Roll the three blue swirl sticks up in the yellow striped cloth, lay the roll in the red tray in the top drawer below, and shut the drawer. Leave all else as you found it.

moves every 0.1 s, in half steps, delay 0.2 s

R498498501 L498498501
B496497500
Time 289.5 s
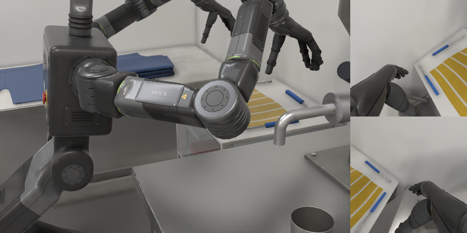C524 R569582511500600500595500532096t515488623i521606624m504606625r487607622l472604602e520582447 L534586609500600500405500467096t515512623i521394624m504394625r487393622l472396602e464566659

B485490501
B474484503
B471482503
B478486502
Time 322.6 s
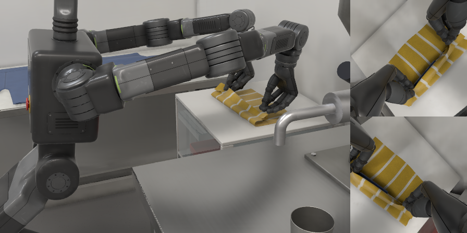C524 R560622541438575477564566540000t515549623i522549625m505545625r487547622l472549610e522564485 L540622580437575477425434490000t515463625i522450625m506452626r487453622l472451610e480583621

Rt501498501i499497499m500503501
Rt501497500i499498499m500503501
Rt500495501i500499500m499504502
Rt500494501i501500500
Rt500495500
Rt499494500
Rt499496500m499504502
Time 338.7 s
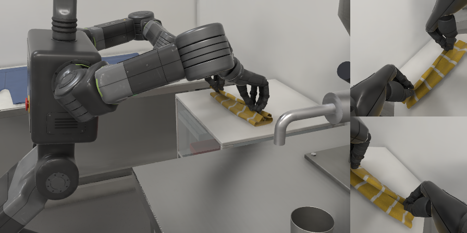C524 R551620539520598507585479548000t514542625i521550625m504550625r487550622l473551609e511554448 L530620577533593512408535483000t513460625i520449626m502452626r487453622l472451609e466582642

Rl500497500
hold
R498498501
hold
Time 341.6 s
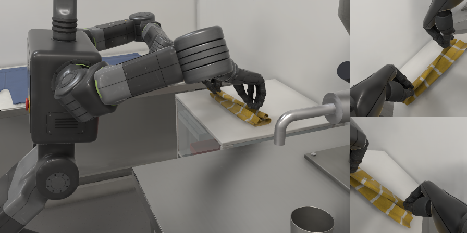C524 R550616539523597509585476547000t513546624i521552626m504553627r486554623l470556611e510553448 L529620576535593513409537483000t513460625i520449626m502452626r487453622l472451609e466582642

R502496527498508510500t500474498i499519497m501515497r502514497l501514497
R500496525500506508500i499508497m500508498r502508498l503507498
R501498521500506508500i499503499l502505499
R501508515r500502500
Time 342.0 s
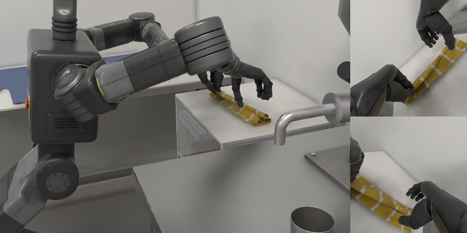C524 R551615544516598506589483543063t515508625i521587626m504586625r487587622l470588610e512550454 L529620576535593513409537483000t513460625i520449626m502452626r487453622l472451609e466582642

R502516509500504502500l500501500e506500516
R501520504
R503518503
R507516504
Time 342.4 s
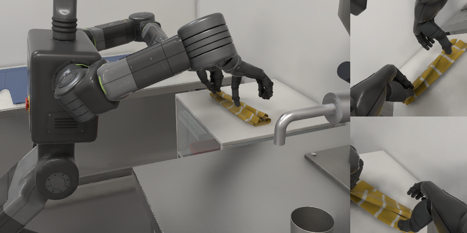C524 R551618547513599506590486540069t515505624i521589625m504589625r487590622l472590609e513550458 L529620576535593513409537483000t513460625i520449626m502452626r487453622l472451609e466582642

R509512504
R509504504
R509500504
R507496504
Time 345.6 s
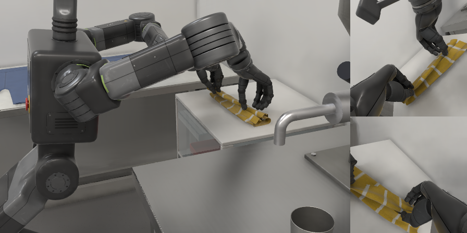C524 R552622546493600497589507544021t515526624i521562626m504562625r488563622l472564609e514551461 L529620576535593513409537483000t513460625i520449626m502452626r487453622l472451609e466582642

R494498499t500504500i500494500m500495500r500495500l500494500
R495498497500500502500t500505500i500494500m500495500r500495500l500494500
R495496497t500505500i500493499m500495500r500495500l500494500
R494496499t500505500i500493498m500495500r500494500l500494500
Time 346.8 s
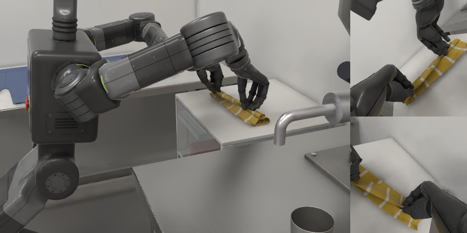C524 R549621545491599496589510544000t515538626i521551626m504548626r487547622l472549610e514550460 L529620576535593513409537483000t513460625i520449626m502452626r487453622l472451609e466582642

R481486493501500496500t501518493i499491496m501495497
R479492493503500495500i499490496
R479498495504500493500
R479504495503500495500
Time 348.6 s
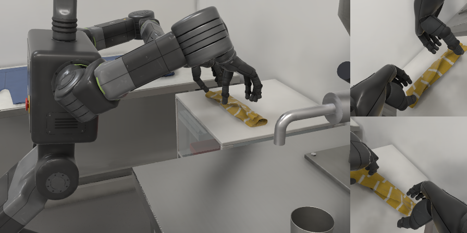C524 R541614543497600499590503544078t515499625i521592627m504593627r487593623l471594607e510547455 L524615574535593515408537487040t515481625i520427626m503425626r487429622l471426610e466577641

R499498512r500502499 L452494476554542517500t500499500e510452476
R499496512502498500500 L457496475555542517500e512448468
R497498512 L457502473555544517500
R497498512 L461504474554544517500
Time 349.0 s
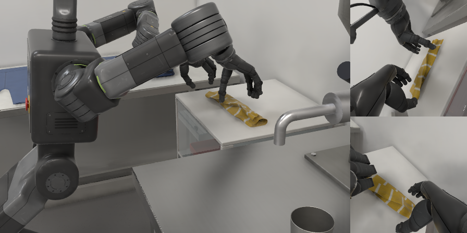C524 R541613545497600499590503544086t515496624i521598626m504597625r487598622l472598606e510546458 L514612571533587536406526522042t515482625i521425625m504425626r488424622l472422609e468566636

R497500514500500498500 L463508475554542517500
R497498514 L465512475554542515500
R499498514 L467514474556544515500
R499498512502498500500 L471516475554542517500e515466446
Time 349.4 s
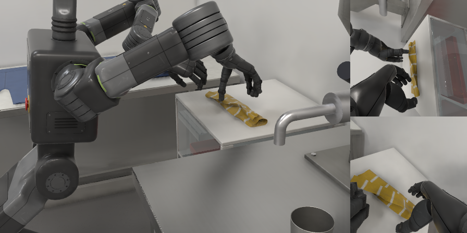C524 R541614548498600500589502545086t515496624i521598626m504597625r487598622l472598606e511545460 L507613566538572558417500555042t515482625i521425625m504425626r488424622l472422609e472559627

R499498512 L473518475554542517500e514468442
R497498512502500499500 L475522475554542517500e515474444
R497498514 L477526476554544517500e516484442
R496496516 L481526477554542517500e514482440
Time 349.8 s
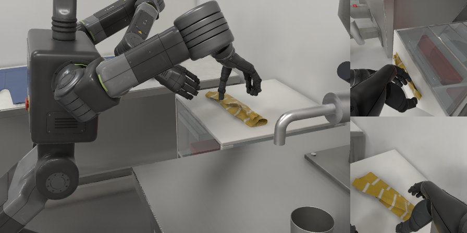C524 R541614550497600501589502546086t515496624i521598626m504597625r487598622l472598606e512546462 L502616561550552569439465571042t515482625i521425625m504425626r488424622l472422609e475552615

R497498514500498500500 L483530477554542515500e521506439
R499498514 L487532478554542515500e532544454
R499498514502498499500 L489536477555544517500e537572466
R499498514 L493538478554544517500e534582471
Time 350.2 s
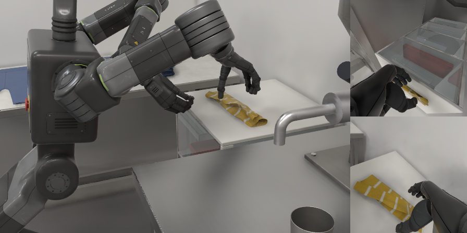C524 R541613553498600501589501546086t515496624i521598626m504597625r487598622l472598606e512545464 L499621556567532568466432565042t515482625i521425625m504425626r488424622l472422609e480554603

R497498514 L495540476554544517500e529584472
R497496514 L497542477556542515500e525584471
R497496514 L499542477554542515500e517582471
R497498512502500500500 L503542480548538514500e511576480
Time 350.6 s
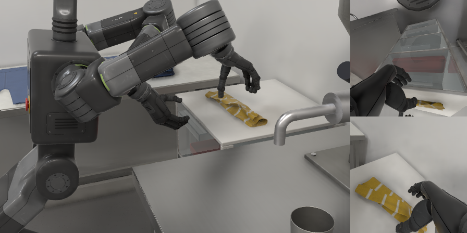C524 R541614556498600502588500547086t515496624i521598626m504597625r487598622l472598606e513546466 L499630550584515551495407536042t515482625i521425625m504425626r488424622l472422609e486571597

R498500510 L502536484540532512500e506562483
L503526488531524509500e503544488
R498498501 L501514494517514506500e501524496
hold
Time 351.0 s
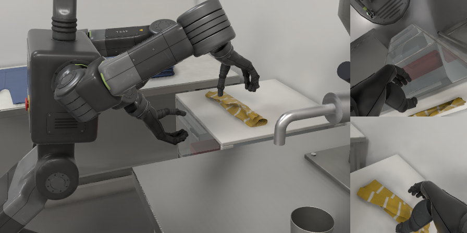C524 R541614558498600503588500547086t515496624i521598626m504597625r487598622l472598606e513546468 L500637546593510536508401508042t515482625i521425625m504425626r488424622l472422609e488584593

L498498501
hold
hold
R500518500500498500500t500506500i500496500m500495500r500495500l500496502 Lt500494500i500505500m500506500r500505500l500506500e499508504
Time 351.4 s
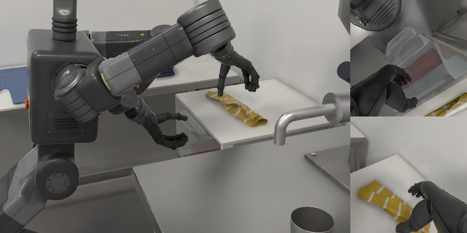C524 R541614558498600503588500547086t515496624i521598626m504597625r487598622l472598606e513546468 L500639545594510533510401503042t515482625i521425625m504425626r488424622l472422609e488585593

R500536498 L500498502e500516508
R501548496500496500500t500505500i500496500m500495500r500495500l500496502 L501498502t500494500i500505500m500506500r500505500l500505500e500520510
R502544499t500505500i500496500m500495500r500495500l500496502 Lt500495500i500505500m500506500r500505500l500505500e498520508
R500540500t500505500i500496500m500495500r500495500l500496501 L500498500t500495500i500505500m500506500r500505500l500505500e498520508
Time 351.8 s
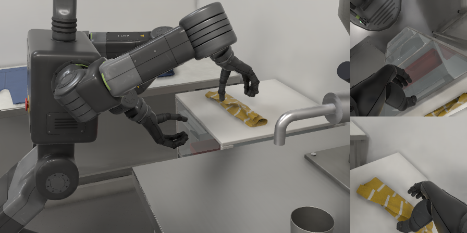C524 R542620557498600503588500548076t515502624i521593626m504592625r488593622l472594608e515549468 L501639545594511533510401503031t515476625i521430625m504431626r488429622l472428609e488588594

R498532501t500505500i500496500m500495500r500495500l500495501 L502498500t500495500i500506500m500506500r500505500l500505500e498520510
R498518501t500505500i501496500m500495500r500495500l500496500 L507498504t500495500i500506500m500506500r500505500l500505500e497518514
R498504501t500505500i501496500m500495500r500495500l500499499 L513498507t500495500i500506500m500506500r500505500l500505500e498516518
Rt500505500i500496500m500495500r500495500l499502499 L517498508t500499500i500506500m500506500r500505500l500505500e497514520
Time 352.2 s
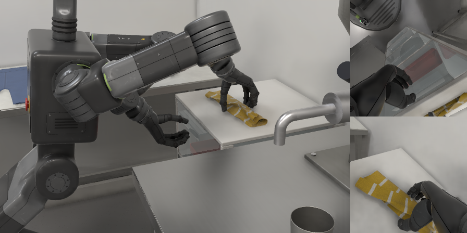C524 R542627557498600504587500549064t515508624i521588626m504586625r488586622l473584611e516552469 L502638545594511533510401503018t515470625i521437626m504438626r488436622l472434609e487592596

Rt500505500i500495500m500495500r500495500l499503498 L520500509i500506500m500501500r500505500l500505500e497514520
R501500502t500504500i500495500m500495500r500495500l499504498 L522498509i500506499r500505500l500505500e495514519
Rt500504500i500495500m500495500r500495500 L522498509i500507499r500505500l500505500e496516518
R503500505t500504500i500495500m500495500r500495500l499508498 L522498509i500507499r500505500l500505500e496514516
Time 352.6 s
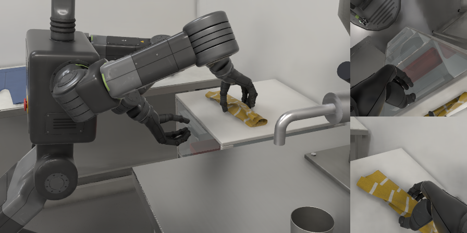C524 R541627557498600504587500549052t515514624i521582626m504580625r488580622l473582611e516552469 L502638546594511532510401503015t515471625i521442626m504440626r488442622l472441609e486596598

R503502505t500504500i500495500m500495500r500495500 Li500507499r500505500l501505500e496514516
Rt500504500i500495500m500495500r500495500 L524498512t500492498i499504498m500501499l501502500e496514516
Rt500504500i500495500m500495500r500495500 L526498512t500489497i499505497m500502498e496512518
Rt499504500i500494500m500495500r500495500 Lm500502499e496510518
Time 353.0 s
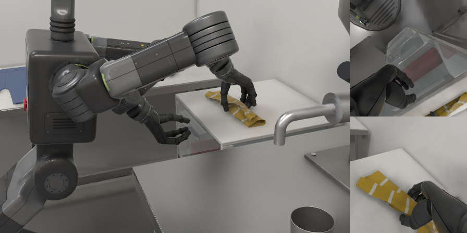C524 R541627557498600504587500549043t516518624i521576626m504575625r488573622l472590609e516552469 L502639545594512532511401504015t515473625i522444626m504441626r488448622l473446609e486600599

R503500505t499504500i500494500m500495500r500495500 L526498512
Ri500494500m500494500r500495500 L528498513e496504516
Rt500505500i500493500m500494500r500495500 Le499502514
R505502503t500501499i500493499m500494499r500495500
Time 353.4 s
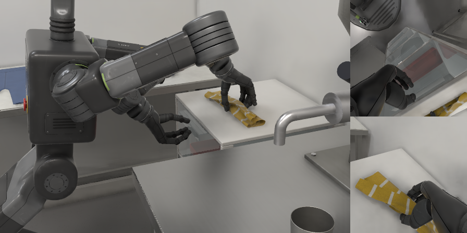C524 R541626557498600504587500549037t515518625i521571626m504570626r488568622l472590609e516552469 L502639546594511532511401503015t515472624i521443625m504441625r488449622l473446609e485603600

Rt500502499i500492499m500493499r500494500
R505502503i500497499m500493499r500494500
Rt500502500m500494500r500494499
Rm500493500r500498499
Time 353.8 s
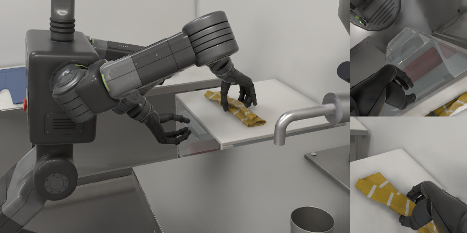C524 R541626558498600503587500549037t515514624i521567626m504564626r487562622l472590609e517552469 L502639546594511532511401503015t515472624i521443625m504441625r488449622l473446609e485603600

Rt500503500m500493499
Rm500492499
Rt500507500i500499500m500496498
Rt500512499i500497499m500495497
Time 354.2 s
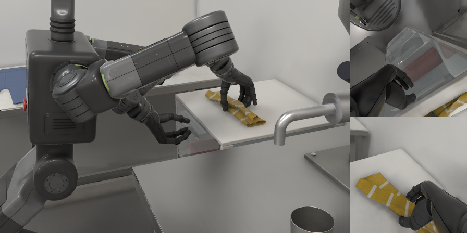C524 R542626558498600504587500549037t515512625i521566625m504562627r488560621l472590609e517552469 L502639546594511532511401503015t515472624i521443625m504441625r488449622l473446609e485603600

Rt500517498i500494499m500494497r500499500
hold
hold
Rt500516498m501493498
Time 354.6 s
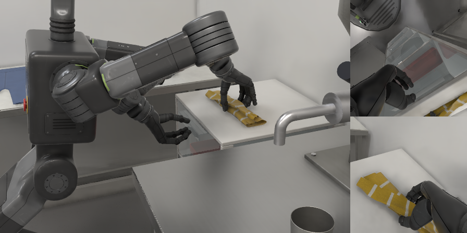C524 R541626558498600504587500549035t516513625i521566625m503562627r488560622l472590609e517552469 L502639546594511532511401503015t515472624i521443625m504441625r488449622l473446609e485603600

Rt500516498
Ri499494498m501492497
hold
hold
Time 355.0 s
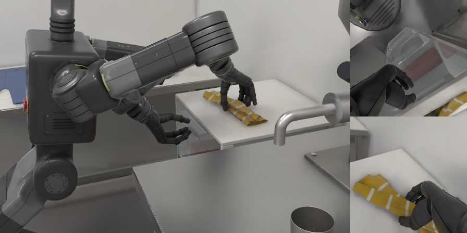C524 R541626558498600504587500549035t516514625i521565625m504562627r488560622l472590609e517552469 L502639546594511532511401503015t515472624i521443625m504441625r488449622l473446609e485603600

hold
hold
hold
hold
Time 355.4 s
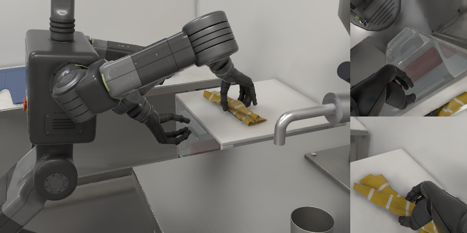C524 R541626558498600504587500549035t516513625i521565625m504562627r488560622l472590609e517552469 L502639546594511532511401503015t515472624i521443625m504441625r488449622l473446609e485603600

hold
hold
hold
hold
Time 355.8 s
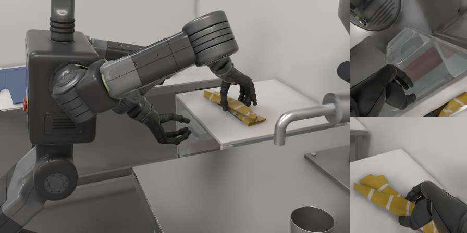C524 R541626558498600503587500549033t516514625i521565625m504561626r488560622l472590609e517552469 L502639546594511532511401503015t515472624i521443625m504441625r488449622l473446609e485603600

Rr500499500
hold
hold
Rr500498499
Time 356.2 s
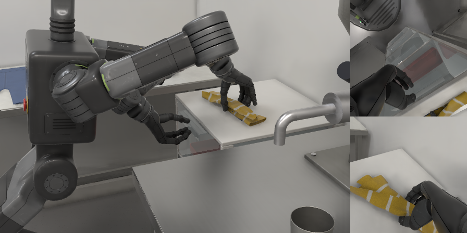C524 R541626558498600503587500549035t516513625i521565625m504562626r488560622l472590609e517552469 L502639546594511532511401503015t515472624i521443625m504441625r488449622l473446609e485603600

hold
hold
hold
Rr500499500
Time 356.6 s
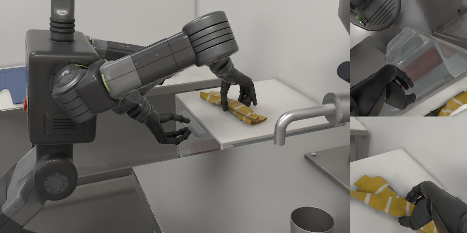C524 R541626558498600504587500549035t516513625i521565625m504562626r487559621l472590609e517552469 L502639546594511532511401503015t515472624i521443625m504441625r488449622l473446609e485603600

hold
hold
hold
hold
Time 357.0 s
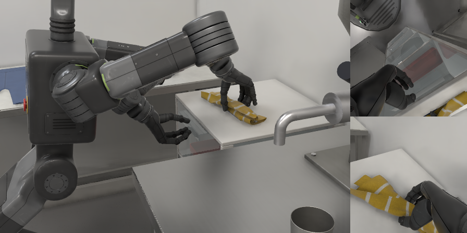C524 R541626558498600504587500549035t516513625i521565625m504562626r487560622l472590609e517552469 L502639546594511532511401503015t515472624i521443625m504441625r488449622l473446609e485603600

hold
hold
hold
hold
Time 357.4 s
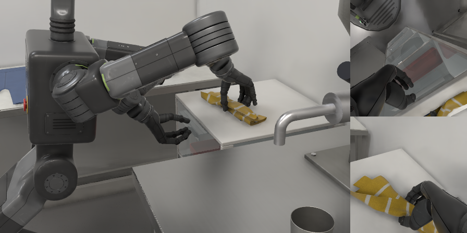C524 R541626558498600504587500549034t516514625i521565625m504562626r487560622l472590609e517552469 L502639546594511532511401503015t515472624i521443625m504441625r488449622l473446609e485603600

hold
L509498504t500492499i500504499e506472493
L492498500t500498500i500501500m500501500e511452478
L486498499t500501500i500499500m500500499r500499500l500499500e509458480
L486500499t500502500i500497500m500498500r500498500l500498500e505480487
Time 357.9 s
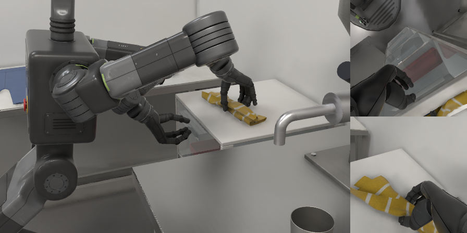C524 R542626558498600504587500549034t516514625i521565625m504562626r487559622l472590609e517552469 L502638545594511532510401503014t515471625i521444625m503440625r488449622l473446609e486599598

L488500497t500504500i500496500m500497500r500497500l500497500e502492492
L490500498t500506499i500489500m500492500r500490500l500489500
L498498500t500510499i500485500m500487500r500478501l500485501
L505500503t500509500i500486500m500487501r500482500l500482500e498512508
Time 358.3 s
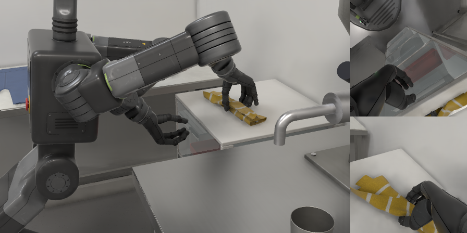C524 R542626558498600503587500549034t516514625i521565625m504561626r487559622l472590609e517552469 L500639545594510533510401503020t515474625i521440625m503438625r488446622l473443609e487596595

L513498507t500505500r500490499l500487500e496514516
L515498508r500495499l500492499e496512518
L517498508e496508518
L517500508e496512518
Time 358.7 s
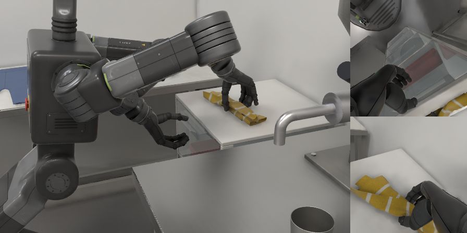C524 R542626558498600504587500549034t516514625i521565625m504562626r487559622l472590609e516552469 L502639546594511533510401503044t515483624i521425625m503425626r488427622l473423610e486598598

L515498506r500499500e496514516
L509498504e497514512
L503498503e498510508
hold
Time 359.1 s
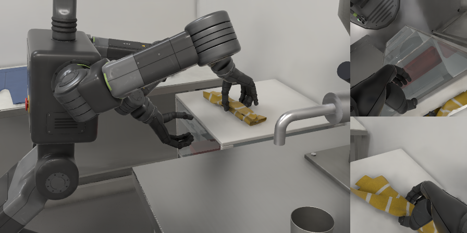C524 R542626558498600504587500549034t516514625i521565625m504562626r487559622l472590609e516552469 L506639547594511533510401503044t515483624i521424625m503424626r488424621l473421609e485601601

hold
L498498501
hold
R496500501 Lt500495500i500505500m501506499r500505500l500506500
R496494501 Le497508503
R496486501 Lt500495500i500505500m500505500r500505500l500505500
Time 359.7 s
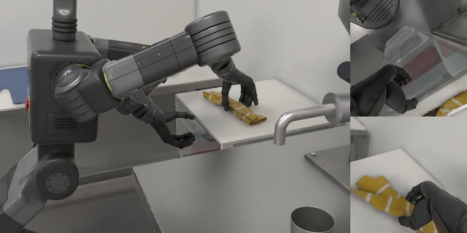C524 R542626558498600504587500549034t516514625i521565625m504562626r487559622l472590609e516552469 L506639547594510533510401503042t515482624i521425625m504426625r488425621l473423609e485601601

R498478501r500498499 Lt500496500i500505500m500504500r500505500l500505500
R498468501 Lm500504500r500505500l500505500
R498458501 Lt500497500i500505500m500505500r500505500l500505500
R496452499r500499500 Lt500497500i500505500m500504500r500505500l500505500
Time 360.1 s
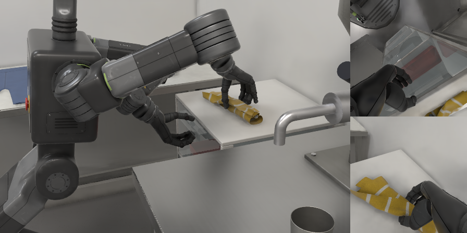C524 R542623558498600503587500549034t516514625i521565625m504562626r487559621l472590609e516550469 L506639547594510533510401503029t515477624i521432625m504432625r488432621l472430609e485602601

R490452498 L500496502t500496500i500505500m500505500r500505500l500505500
R479456495 Lt500501500i500505500m500505500r500505500l500505500
R462468489 Li500505500m500505500r500505500l500505500
R450476484e481476483 Li500505500m500505500r500505500l500505500
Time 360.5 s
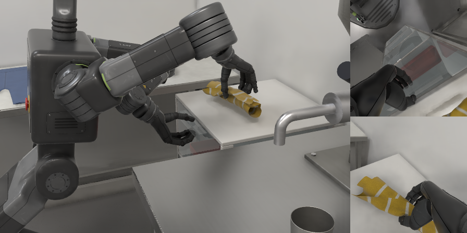C524 R540614557498600504587500549034t516514625i521565625m504562627r487560622l472590609e513546466 L506639547594510533510401503022t515475624i521438625m504438625r488438622l472437609e485602601

R446480483 Li500505500m500505500r500501500l500505500
R450484486 Li500505500m500505500r500499500l501500500
R459486490 Li499500500m500505500
R473490493 Lm500503500
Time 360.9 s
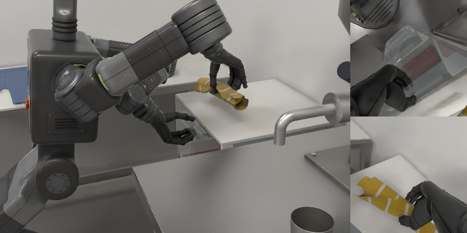C524 R530610554498600504587500549034t516514625i521565625m504562627r487560622l472590609e510542463 L506639547594510533510401503018t515477624i522442626m504444625r488440622l472441609e485602601

R486496497 Lt501494499i499505498m500501499r500501499
R494498501 Lt501489498i500508497m500501498r500502499
Lt501487498i500509497m500502498
hold
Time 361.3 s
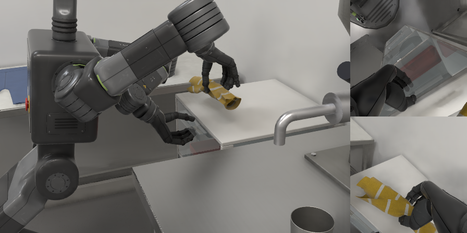C524 R527609553498600503587500549034t516514625i521565625m504562627r487560622l472590609e509541462 L506639547594510533510401503015t515474624i521443625m504446625r488440621l473439609e485602601

Ll500501500
Lt501490498
hold
Ri500494499
